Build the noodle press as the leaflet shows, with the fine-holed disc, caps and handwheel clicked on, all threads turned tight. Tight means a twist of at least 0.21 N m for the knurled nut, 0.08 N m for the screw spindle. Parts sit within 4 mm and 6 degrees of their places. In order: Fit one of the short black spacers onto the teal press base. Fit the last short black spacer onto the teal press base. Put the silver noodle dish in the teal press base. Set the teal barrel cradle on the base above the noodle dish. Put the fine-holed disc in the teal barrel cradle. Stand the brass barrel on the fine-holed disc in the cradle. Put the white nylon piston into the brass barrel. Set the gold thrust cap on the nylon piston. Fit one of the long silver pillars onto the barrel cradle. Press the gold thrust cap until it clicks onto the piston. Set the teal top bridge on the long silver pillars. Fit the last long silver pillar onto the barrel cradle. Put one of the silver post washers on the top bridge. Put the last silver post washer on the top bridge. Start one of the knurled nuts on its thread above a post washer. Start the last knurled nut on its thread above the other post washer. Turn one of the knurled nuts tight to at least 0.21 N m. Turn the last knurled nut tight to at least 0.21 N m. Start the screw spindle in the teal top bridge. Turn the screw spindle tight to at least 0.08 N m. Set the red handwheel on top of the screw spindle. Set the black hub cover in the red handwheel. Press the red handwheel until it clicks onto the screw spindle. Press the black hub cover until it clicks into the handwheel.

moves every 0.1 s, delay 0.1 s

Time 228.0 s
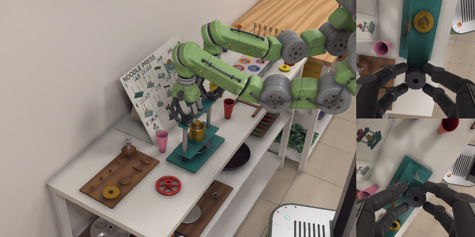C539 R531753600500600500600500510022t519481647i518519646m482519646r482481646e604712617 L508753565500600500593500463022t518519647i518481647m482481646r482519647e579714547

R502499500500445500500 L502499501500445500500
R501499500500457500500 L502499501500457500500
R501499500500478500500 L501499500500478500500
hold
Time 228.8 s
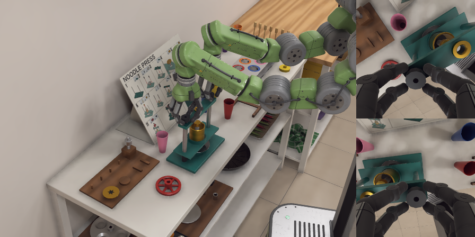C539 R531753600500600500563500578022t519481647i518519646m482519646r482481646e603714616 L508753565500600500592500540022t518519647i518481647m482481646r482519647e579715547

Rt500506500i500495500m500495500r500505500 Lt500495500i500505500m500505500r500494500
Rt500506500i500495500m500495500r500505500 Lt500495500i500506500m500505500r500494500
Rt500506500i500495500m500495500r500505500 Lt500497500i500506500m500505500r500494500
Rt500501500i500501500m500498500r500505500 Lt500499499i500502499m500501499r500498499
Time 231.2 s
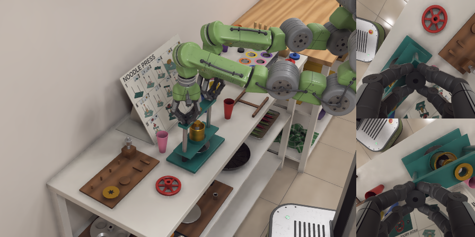C539 R531754600500600500409500459001t519492645i518509645m482510645r482490646e606700617 L508754565500600500400500505004t519509645i518489645m482491645r482509646e582701546

R502498500500559500500e499498500 L501498500500558501500e498502500
R501499500499559500500 L502498499500559501500
R501498500499559500500 L501498499500559501500e498501500
R502498500500559500500 L501498500500559500500i501515494m501511495r501486494e497501501
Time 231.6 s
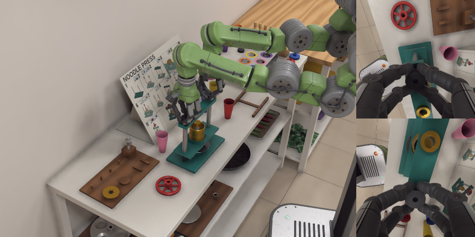C539 R531754600500600500409500541001t519492645i518509645m482510645r482490646e606700617 L508754565500600500438500578004t519509645i518489645m482491645r482509646e583700546

R502499500500559501500 L501498500500559500500t498492497i501515494m501511495r501486494
R501499500500559501500 L501498500500559500500i501515493m501511494r501486493e498500500
R501498500500559500500 L501498500500559501500i501515493m501512494r501486493
R501498500500559500500 L501498500500559500500i501515493m501511494r501486493
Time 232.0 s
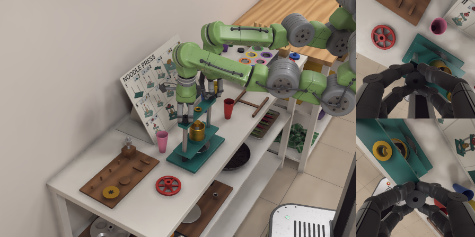C539 R531754600500600500471500596001t519492645i518509646m482510645r482490646e607695618 L508754565500600500517500598004t519510646i518489646m482491645r482509646e582700546

R501499500500546500500 L501498500500546500500t499492496i501514494m501512495r501486494e498498500
R501499500500523500500 L501498500500524500500i501514494m501511495r501486494
R501498500 Li502514494m502511495r502486494
Li502515493m502512495r502486493
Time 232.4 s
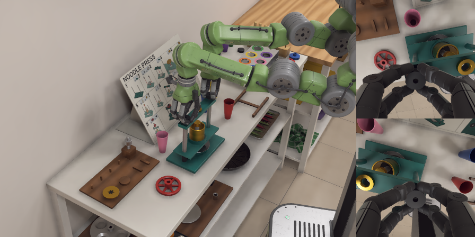C539 R531754600500600500532500595001t519492645i518510646m482510645r482490646e607694617 L508754565500600500572500569004t519509646i518489646m482491645r482509646e583700546

R501498500500500501500 Li502515493m502511495r502486493
Li502514494m502511495r502486493
Li502514493m502511494r502486493
Rt499507497i500489495m500489495r500512495 Lt499496498i501507497m501506498r501493497
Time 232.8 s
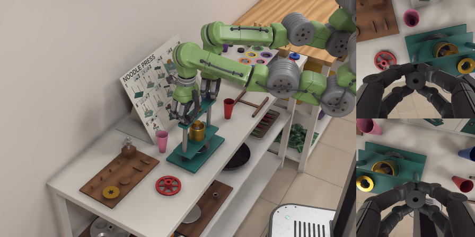C539 R531754600500600500533500594001t519492645i518510646m482510645r482490646e607694617 L508754565500600500573500569004t519510646i518489646m482491645r482509646e583700546

Rt499500499i500497498m500497498r500504498e497504500 Lt500501500i500501500m500500501r500500501e498498501
Rt499492501i500506501m500506501r500494501 Li500499500m500499500r500501500
Rt499489501i500509501m500508501r500491501 Lt500501500i500499500m500498500r500501500
R501499500t499489501i500509501m500509501r500491501 Lt500502499i500498499m500498499r500501499
Rt500494501i500507501m500507501 Lt500503499i500497499m500497499r500502499
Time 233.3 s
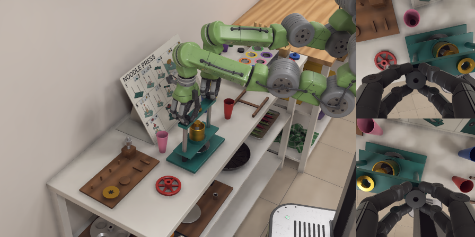C539 R531753600500600500533500594013t519485646i518514646m482514646r482485646e607695617 L508754565500600500572500569008t519512646i518488646m482489646r482511647e582699546

Rt500499500i500502500m500503500r500498500 Lt499506500i500493500m500493500r500508499
Rm500499500 Lt499507501i500492501m500492501r500509500
Rm500499500 Lt499505501i500496501m500495501r500509500
Lt500502501m500498501r500503501
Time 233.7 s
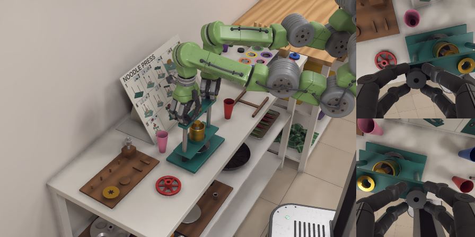C539 R531754600499600500533500594023t519480647i518520647m482520647r482480647e607696617 L508754564500600500573500569020t519518646i518482646m482483646r482517646e582699546

R502499500500496500500 L502500500500496500500i500501500
R502499500500476500500 L502500500500477500500t500499500r500498500
R501499500500455500500 L502499500500455500500r500498500
R501499501500444500500 L501499500500443500500
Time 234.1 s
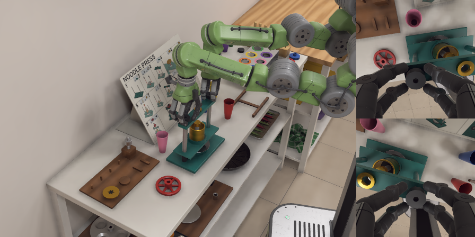C539 R531754600500600500520500598023t519480646i518520647m482519647r482480647e607696617 L508754565500600500563500578023t519520647i518481646m482481647r482520647e582700546

R501499501500442500500 L501499500500441500500
R502500501500441500500 L501499500500441500500
R502500500500441500500 L502499501500441500500
R502499500500441500500 L502499501500442500500
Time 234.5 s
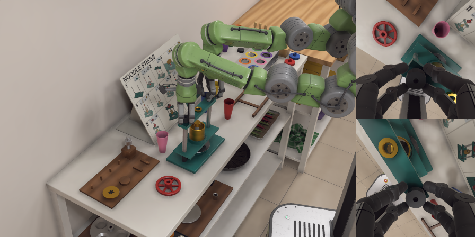C539 R531754600500600500442500581023t519480646i518520647m482519647r482480647e607700617 L508754565500600500485500599022t519519646i518481646m482481647r482519646e582705546

R501499500500441500500 L502499500500442500500
R501499500500441500500 L501499500500441500500
R501500501500442500500 L501499500500441500500
R501500501500442500500 L501499501500441500500
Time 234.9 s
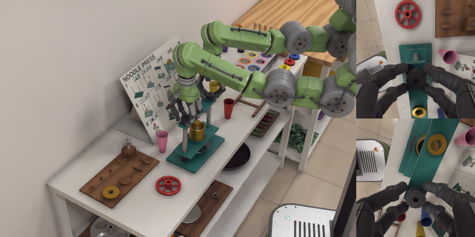C539 R531753600500600500400500510023t519480646i518520647m482519647r482480647e606703617 L508754565500600500416500554022t519519646i518481646m482481647r482519646e581709546

R501499501500441500500 L502499500500442500500
R502499500500441500500 L502499500500442500500
R502499500500441500500e497504499 L501499500500441499500e496504501
R502499500500442500500 L501499501500441499500
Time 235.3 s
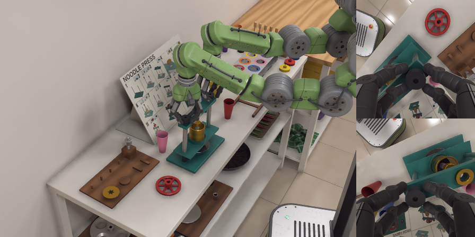C539 R531754600500600500427500432023t519480646i518520647m482519647r482480647e605707617 L508754565500600500404500473022t519519646i518481646m482481647r482519646e580714546

R501499500500441501500 L501499500500441500500e498499501
R501500501500441501500 L502500500500442500500
R501499500500442500500e495513499 L502499500500442500500e500496500
R501499500501442500500 L501499500500441500500
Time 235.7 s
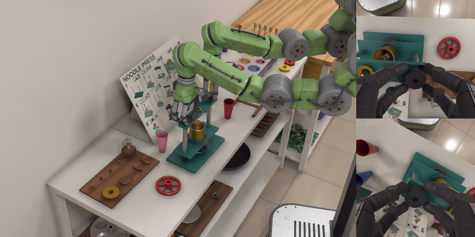C539 R531754600499600500503500400023t519480646i518520647m482519647r482480647e605710617 L508754565500600500456500410022t519519646i518481646m482481647r482519646e580714546

R501499500501441500500e497503499 L501499500500441500500e496500501
R502500501500441500500 L501499500500441500500e498499501
R502499501500441500500e498500501 L502499500500441500500e498498500
R502499500500441500500e499499500 L502500501500441500500e497500500
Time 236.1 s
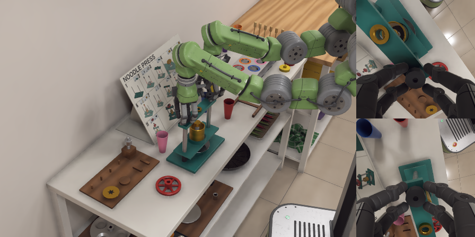C539 R531754600500600500577500436023t519480646i518520647m482519647r482480647e604713617 L507754565500600500539500408022t519519646i518481646m482481647r482519646e580714546

R501498500500441500500e500496500 L501498501500441500500
R501500500500441500500 L502499500500441500500e499499500
R501500500500442500500e498502500 L502499500500442500500e500497500
R501499500500442501500 L501499500500442500500
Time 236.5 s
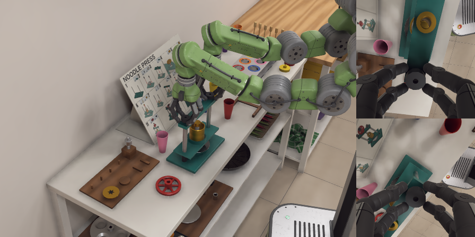C539 R531754600500600500599500515023t519480646i518520647m482519647r482480647e604713617 L508754565500600500595500468022t519519646i518481646m482481647r482519646e579715547

R502499501500445500500 L501499500500445500500
R502499501500464500500 L501498500500464500500
L502499500500486500500
R502500500500498500500
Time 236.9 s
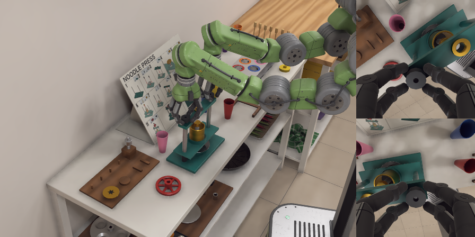C539 R531753600500600500564500577023t519480646i518520647m482519647r482480647e603715617 L508754565500600500592500538022t519519646i518481646m482481647r482519646e579716547

hold
Rt500502500i500497500m500497500r500503500 Lt500498500i500502500m500503500r500498500
R501499501t500505500i500495500m500495500r500505500 Lt500495500i500504500m500505500r500495500
Ri500495500m500495500r500505500 Li500504500m500505500
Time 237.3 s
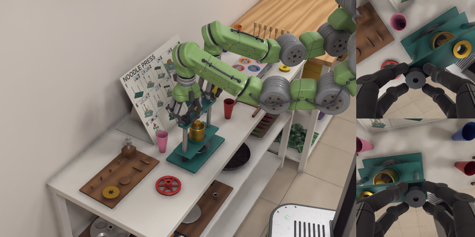C539 R531754600500600500563500578020t519482646i518518647m482518647r482482647e603715616 L508754565500600500592500540020t519518646i518482646m482482647r482518646e579716547

Rt500505500i500495500m500495500r500505500 Lt500495500i500504500m500505500r500495500
Rt500505500i500495500m500495500r500505500 Lt500495500i500504500m500505500r500495500
Rt500504500i500495500m500494500r500505500 Lt499500500i500504500m500505500r500495500
R502499500500504500500t500501500i500499499m500498499r500501499 L501499500500504501500t500501500i500505500m500500499r500499500
